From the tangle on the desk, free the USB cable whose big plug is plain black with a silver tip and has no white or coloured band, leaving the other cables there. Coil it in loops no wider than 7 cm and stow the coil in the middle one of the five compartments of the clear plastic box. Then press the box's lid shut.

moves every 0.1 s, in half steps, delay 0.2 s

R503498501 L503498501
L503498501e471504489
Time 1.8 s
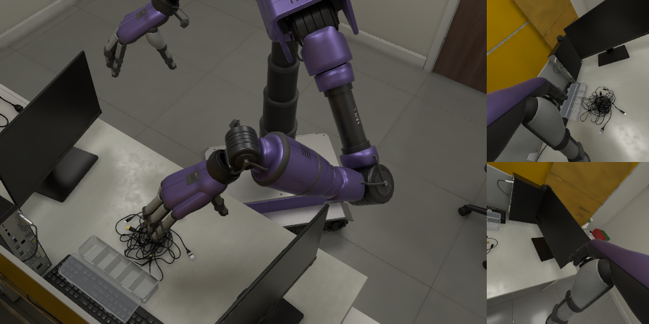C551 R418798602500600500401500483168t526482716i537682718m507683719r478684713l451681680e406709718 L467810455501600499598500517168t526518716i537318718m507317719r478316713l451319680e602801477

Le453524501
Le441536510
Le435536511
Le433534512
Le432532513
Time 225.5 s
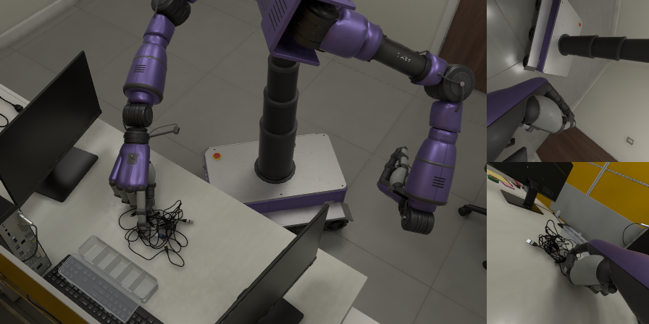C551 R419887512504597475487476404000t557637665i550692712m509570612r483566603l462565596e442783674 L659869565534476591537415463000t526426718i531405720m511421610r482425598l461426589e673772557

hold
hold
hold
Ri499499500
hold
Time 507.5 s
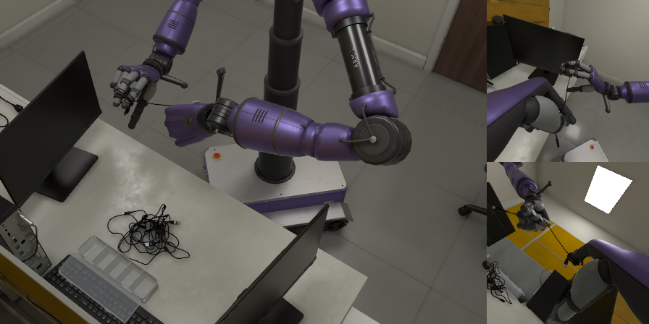C551 R404836583465536413501408461168t526482716i542686717m511683719r483571615l463568605e474778750 L464818563513575565598481501000t513413712i533425715m512421610r482425598l461427589e592727455

R528552558507494492500 L480498513471514514500
R531558556505494488500 L473498513471516514500
R538562552503494485500 L466498517473518513500
R546568550503494480500m499503500 L458498519476518514500
R558568543501494474500 L453498522480520513500
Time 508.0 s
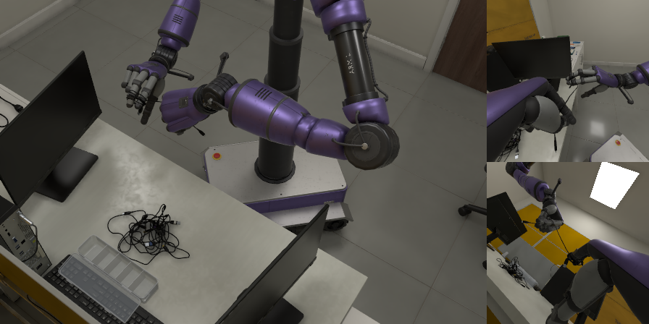C551 R412851598472544415498411455168t526482716i542686717m511683719r483571615l463568605e476778760 L458819565510591540599492493000t513413712i533425715m512421610r482425598l461427589e585741462

R568562535501496472500 L449496524484520512500
R576552526499498469500e517510490 L449496524488520511500
R588544517499500466500m498501499e522512494 L450496526494520510500
R592530508498500467500 L455496525499518507500
R598516500498500467500 L456496524504516507500
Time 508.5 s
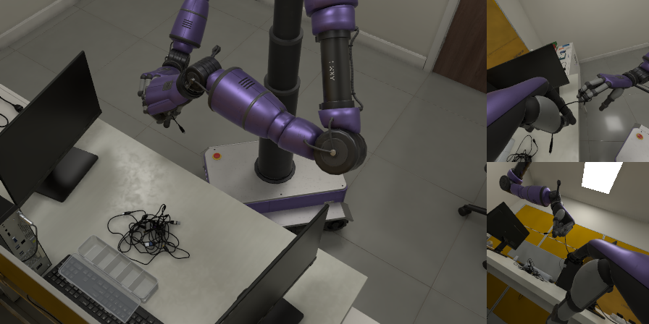C551 R432869608488548413473414456168t526482716i542686717m511684720r483571615l463568605e483781762 L443820570507598520596499473000t513413712i533425715m512421610r482425598l461427589e568752468

R597502494498500467500 L460498522508514507500
R599490488496498468500 L464498522510514506500
R594474484494498469500 L466498521514510504500
R588462481492498470500 L469498522517508502500
R581448480492496473500 L471498521521504500500
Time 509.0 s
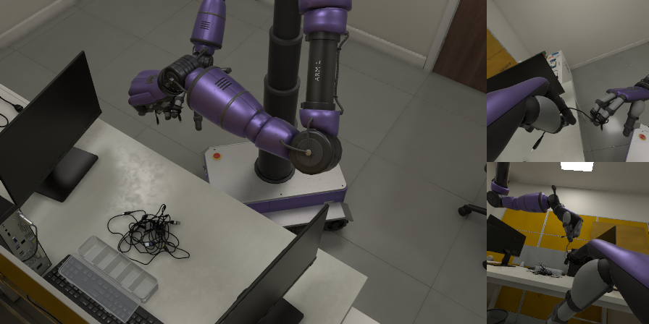C551 R458869606503547412447426459168t526482716i542686717m511683719r483571615l463568605e496783769 L431820577508597523591502460000t513413712i533425715m512421610r482425598l461427589e555754470

R573438482488496475500 L471496521525500500500
R561426482487494477500m499503499e490494510 L472496523530496497500
R549424486485492481500 L473498522532492496500
R533424489482490485500 L476498518534488495500
R526432493482488489500 L479498516535486492500
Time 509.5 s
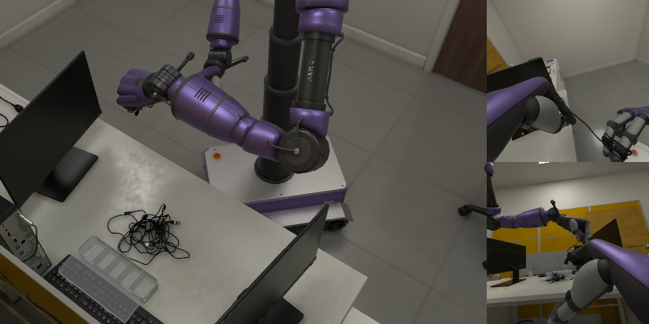C551 R477851600516537408432437463168t526482716i542686717m511683719r483571615l463568605e502782776 L424819585512589544591508459000t513413712i533425714m512421610r482425598l461427589e549755472

R514438492479486496500 L483498514534484490500
R509444492478486501500 L486498512534484490500
R504452491476484506500 L490498510532486491500
R504458491475484509500 L493498508531488494500
R501464490474484515500m499502500 L497500506529492498500
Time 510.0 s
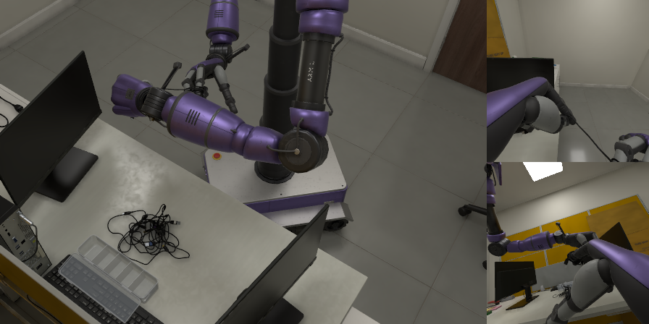C551 R481834598527521406434433466168t526482716i541686717m511683719r483571615l463568605e494781775 L419818590514570570595509471000t513413712i533425714m512421610r482425598l461427589e552761477

R505470488474482519500 L500500504526494501500
R500474484473484522500 L505498502522496506500
R500474479474486524500 L510500497517498509500
R505462472477490520500 L519500494511500512500
R508444466480496513500i503506497e473500435 L528498489507496512500
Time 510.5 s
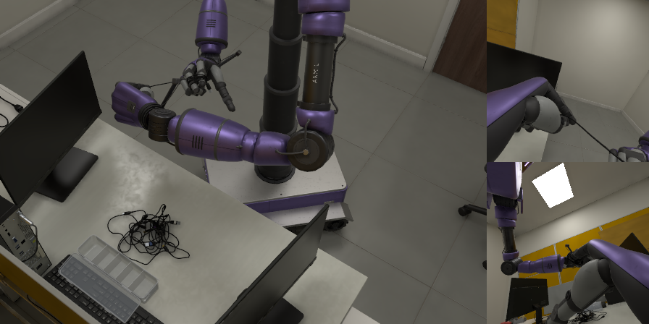C551 R482826595535505406448418476168t526482716i541686717m511683719r483571615l463568605e484782758 L418816592510555583596517478000t513413712i533426714m512421610r482425598l461427589e560768486

R512424464486502503500 L534498483502492508500
R509412467493506492500 L536498482497490504500
R501406472497510483500m498502500 L532496484496488500500
R488404479499512478500 L530496483496486497500
R476408481501512474500i502506497 L526498485498488497500
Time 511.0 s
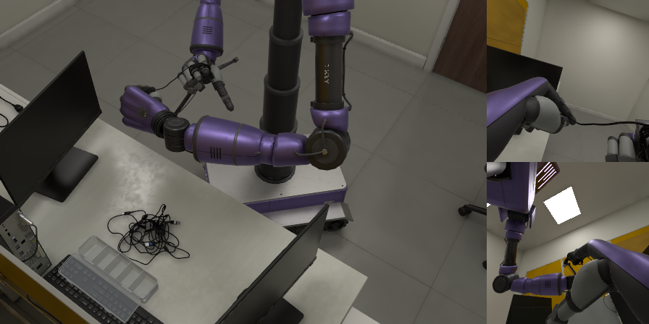C551 R483804585534493406449415488168t526482716i542686717m511683719r483571615l463568605e484782756 L425815588498554584596525486000t513413712i533426714m512421610r482425598l461427589e574768487

R464412481501512472500e515502519 L523498487500488496500
R452418479501512472500 L519496489501488493500
R440426479501512472500 L516494491501488493500
R429438480501510472500m498502499 L512494493503490496500
R423450481501510472500 L509498495503492496500e488500495
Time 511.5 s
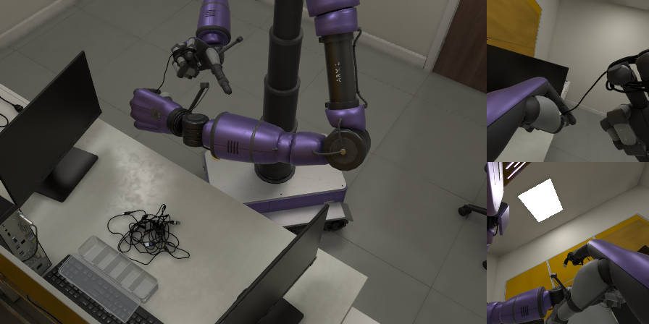C551 R471782579524489403428431490168t526482716i542686717m511683720r483571615l463568605e489783763 L429814584490555583598520499000t513413712i533426714m512421610r482425598l461427589e583762481

R427468484500510479500 L506498499503496498500e481504499
R438482487499508487500 L502498499503498498500e480508505
R455492493m499503499 Le479512507
R473496497
R488500500500504500500
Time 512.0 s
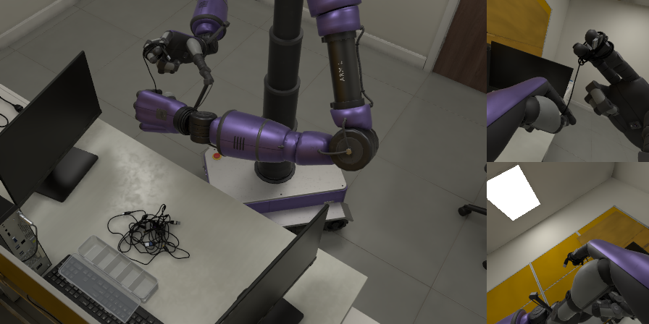C551 R454774575519486403417445492168t526482716i542686717m510682719r483571615l463568605e489783761 L430814583487553584598518504000t513413712i533426714m512421610r482425598l461427589e585760479

R497498499m499504499
L504500500
Ri502507497m500505499
Lt514486495i500511495
Lt512496499i499501499m500501503r500501503l501501503
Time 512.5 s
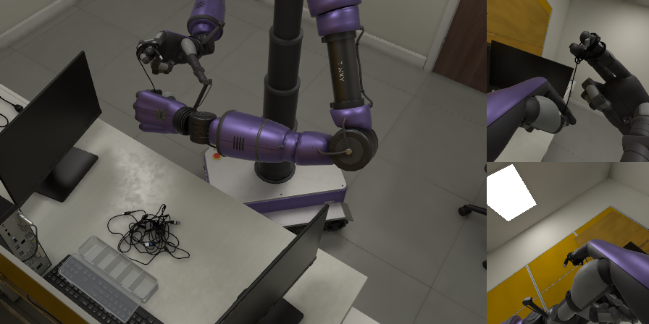C551 R451774575517486402416445493168t526482716i542686717m511682719r483571615l463568605e490783760 L430814583487553584598517504000t513413712i533426714m512421610r482425598l461427589e585760479

Lt513515503i496475506m500502511r500504511l501502506
Ri502504498 Lt506530504i496473504m500505515r500503509l502505510
Rm499502500 L503498501t507530506i495467506m499502515r500503512l501503511
Lt508525506i495471506m499500510r500501509
Ri502504498 Lt511512503i498485502m500500504r500502505l501500503
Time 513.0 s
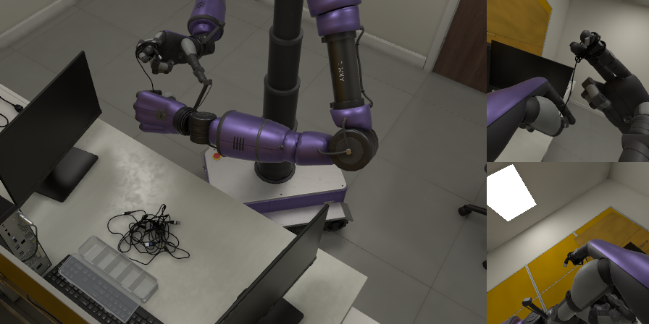C551 R451774575517486402417445494168t526482716i542687717m511685719r483571615l463568605e490784760 L430814583487553584598517504000t511425712i531415714m511425622r482428608l462431597e585760480

Rm499501500 Lm500500502r500500502l501500502
Lm500500501r500500501
hold
hold
Ri502506497m498502499
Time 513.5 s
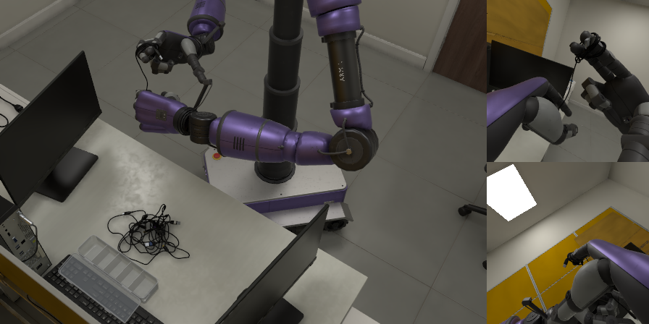C551 R451774575517486402417445493168t526482716i542685717m512683719r483571615l463568605e490783760 L430814584487553584598518504013t526447718i527390719m511424630r483430616l463432604e585760480

hold
L503500498
L503502498500498500500
Ri502507497 L504504495
L506508494502500499500
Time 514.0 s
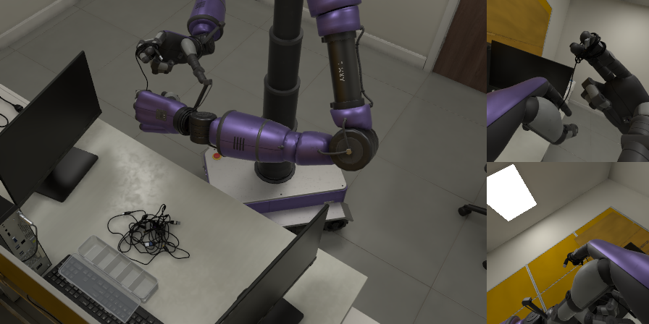C551 R451774575517486402417445493168t526482716i542685717m511683719r483571615l463568605e490783760 L430814583487553584598517504014t526447718i527390719m511424630r483430616l463432604e585760480

L506514490503500498500
Rm498502500 L507518484503498498500
L509522479505496497500
L510526474505498497500
Ri502505498 L509528472505498497500
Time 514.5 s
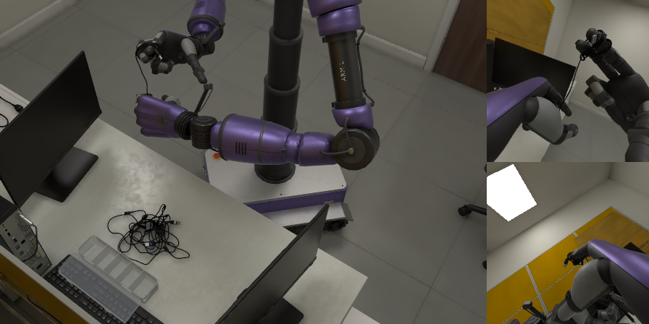C551 R451774575517486402417445493168t526482716i542687717m511684719r483571615l463568605e490783760 L431818580487551585599516506014t526447718i527390719m511424630r483430616l463432604e589762483

L508528470505498497500
Ri502504498 L509524472505498497500
Rm499501500 L510518476503498498500
Ri502502499 L506512483
Rm499501500 L506506490
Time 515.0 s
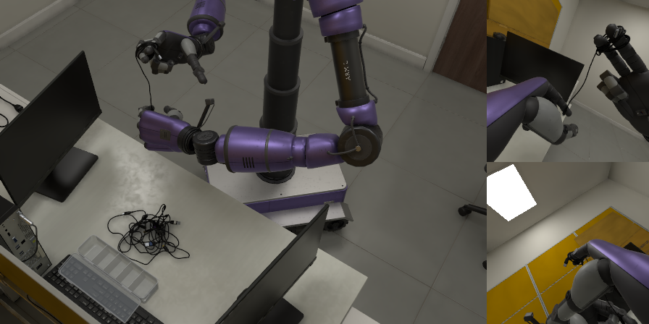C551 R451774575517486402417445493168t526482716i542686717m511684719r483571615l463568605e490783760 L433825572486547587599513508014t526447718i527390719m511424630r483430616l463432604e593766490

L503502496
Lm499500500
hold
Li500499500
Rm499502499 L502496499t500496500i501504500
